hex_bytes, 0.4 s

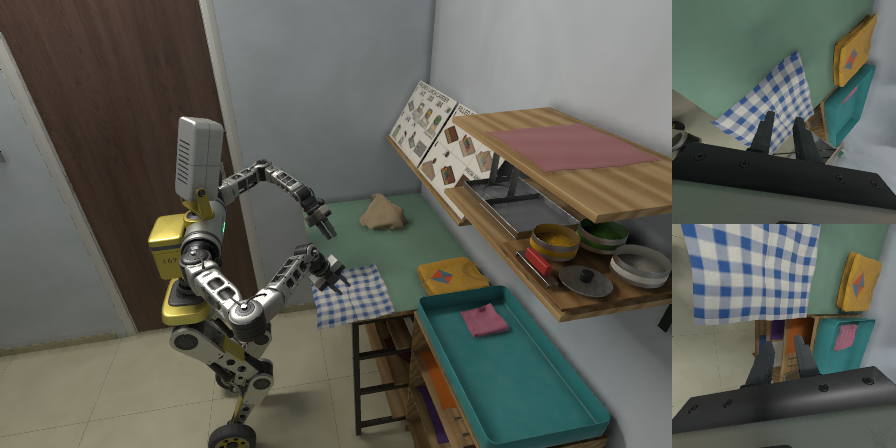R -19 876 995, 51 84 19, 72 -54 43, 28. L -62 877 1317, 53 77 -35, 65 -63 -42, 27. Base. Camera 1826, -3 53 85, 100 5 0

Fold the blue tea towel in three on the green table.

84C6EC82D8CF8364ADBE37046DB80D84788774FB85800800800
